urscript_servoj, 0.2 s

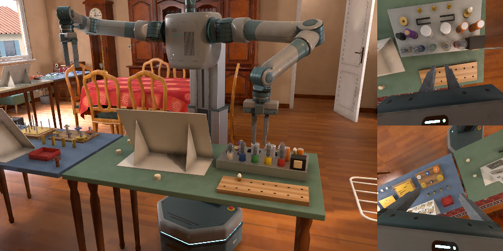R joints 106 71 -94 108 -82 99 -128, 519 -460 1237, 0 0 -100, 26 97 0, 128. L joints 78 87 -105 107 81 -65 38, 417 579 967, -1 0 -100, -26 97 0, 29. Torso joints 880. Base. Camera 1523 1029 1394, -78 -56 -29, -58 81 -2
servoj([1.8554, 1.2446, -1.6473, 1.8845, -1.4230, 1.7272, -2.2309]) # right
rq_move(0) # right
servoj([1.3584, 1.5102, -1.8249, 1.8670, 1.4143, -1.1346, 0.6554]) # left
rq_move(197) # left
set_torso([0.880])
set_base([0.000, 0.000, 0.0000])

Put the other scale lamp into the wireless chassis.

servoj([1.8551, 1.2457, -1.6474, 1.8857, -1.4228, 1.7266, -2.2310]) # right
servoj([1.3526, 1.3503, -1.8496, 1.7510, 1.4160, -1.0989, 0.7228]) # left
set_base([0.000, 0.000, 0.0001])
